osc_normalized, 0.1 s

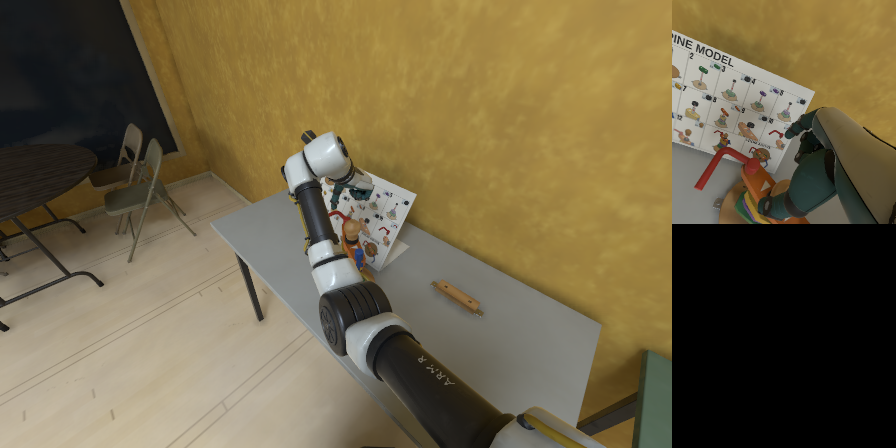R 665 -205 323, 24 7 -97, 38 -93 3, 54, tips 15 -1 124, 15 94 125, 6 43 74, -10 40 66, -22 39 59. Base. Camera 85 -23 722, 76 -19 -63, -24 -97 0

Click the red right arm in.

[-0.045, 0.012, 0.054, 0.007, 0.009, -0.001, -0.14, 0.000, 0.000, 0.000, 0.000, 0.000, 0.000, 0.000, 0.000, 0.000, 0.000, 0.000, 0.000, 0.000, 0.000, 0.000, 0.000, 0.000, 0.000]
